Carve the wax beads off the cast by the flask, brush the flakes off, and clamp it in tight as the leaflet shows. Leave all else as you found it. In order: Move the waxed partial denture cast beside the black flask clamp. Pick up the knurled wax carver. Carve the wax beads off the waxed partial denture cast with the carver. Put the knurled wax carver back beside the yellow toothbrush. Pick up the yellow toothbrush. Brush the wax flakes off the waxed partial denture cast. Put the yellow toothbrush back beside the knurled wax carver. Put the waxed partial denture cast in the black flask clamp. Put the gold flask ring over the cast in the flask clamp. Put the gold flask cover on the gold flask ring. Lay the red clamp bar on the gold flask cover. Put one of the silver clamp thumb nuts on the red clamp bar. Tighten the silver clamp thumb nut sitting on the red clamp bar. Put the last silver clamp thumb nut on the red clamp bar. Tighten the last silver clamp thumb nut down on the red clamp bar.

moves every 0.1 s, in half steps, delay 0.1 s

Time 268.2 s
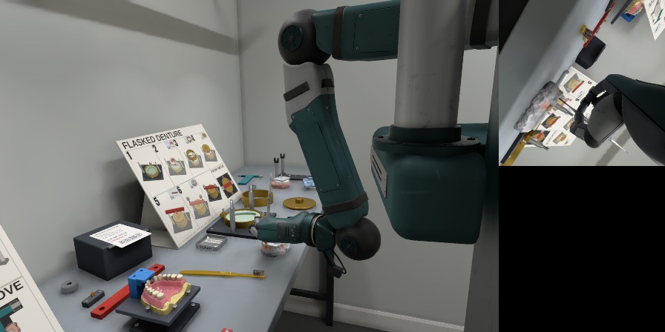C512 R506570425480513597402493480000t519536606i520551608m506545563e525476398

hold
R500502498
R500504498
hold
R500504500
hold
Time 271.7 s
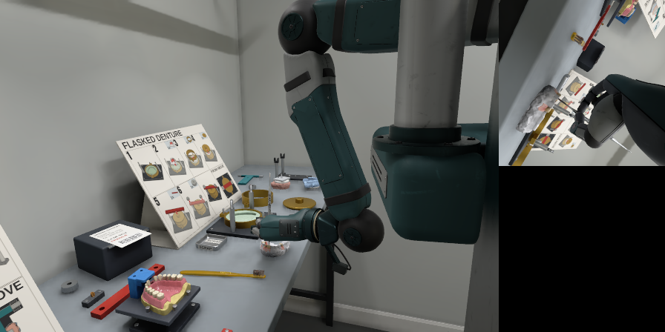C512 R507570423480522595402494481000t518536606i520551608m506545563e525472397

R502504500
hold
R500504500
hold
hold
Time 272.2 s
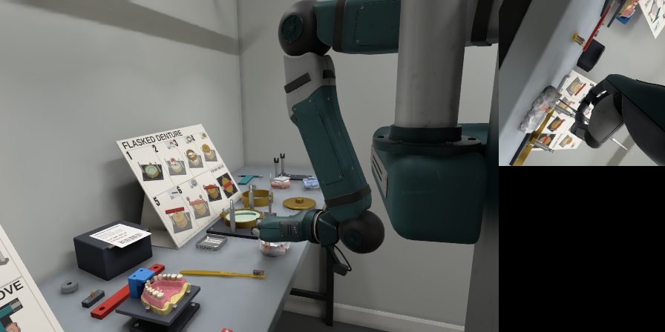C512 R507571423480522596402494481000t518536606i520551608m506545563e525472397

hold
R498504496508498494500
R496504492519494489500
R497502490521494489500
R497502490519494491500
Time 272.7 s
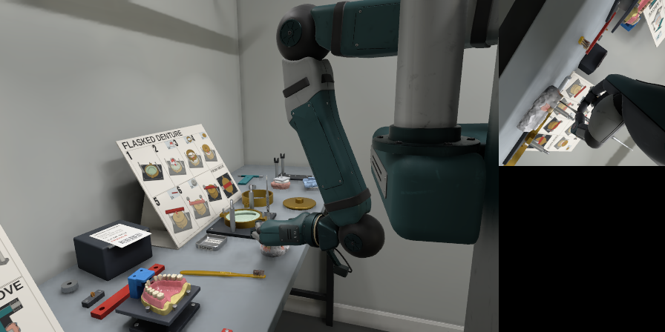C512 R507571422478513597403502477000t518536606i520551608m506545563e524475396

R496500494517496491500
R496502496514496493500
R498502496508498496500
hold
hold
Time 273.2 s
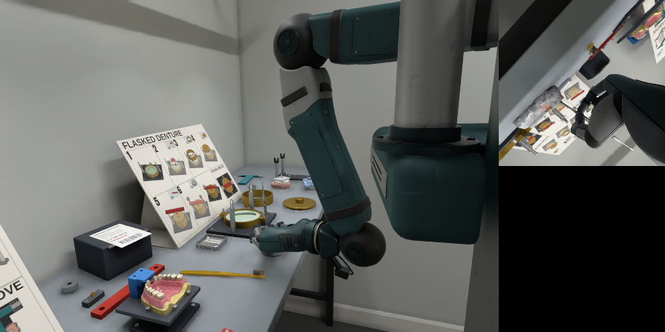C512 R506571420476505597404509475000t518536606i520551608m506545563e523478395

R502494504494502504500
R504488506488504505500
R506488506483504509500
R504490504479504509500
R502494506480504507500
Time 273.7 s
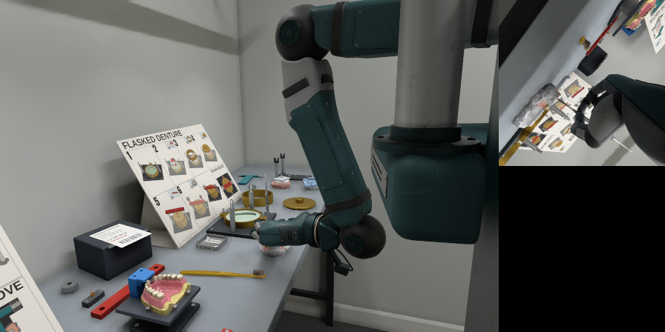C512 R506569422478515596403501478000t518536606i520551608m506545563e524473396

R500498506482504503500
R500502504488502499500
hold
R500502500
hold
hold
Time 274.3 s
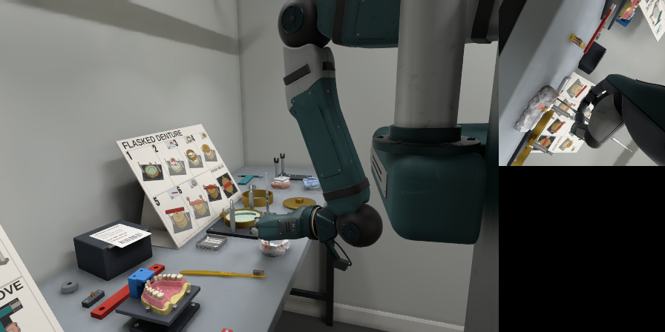C512 R506570422480523595402498480000t518536606i520551608m506545563e525469396

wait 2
R500502498
R500504498
R500504500
hold
R502502500
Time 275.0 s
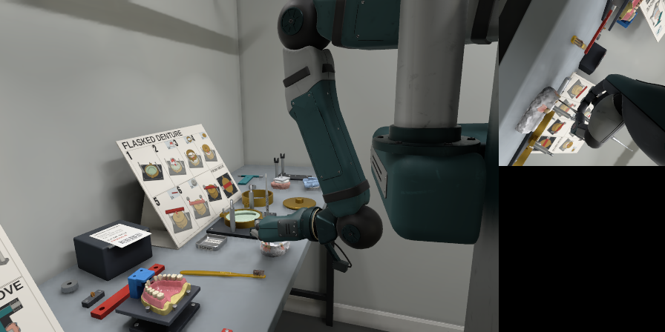C512 R506570422480523595402498479000t518536606i520551608m506545563e525470396

hold
R500502500
hold
hold
R500502496508498496500
R498504492518494493500
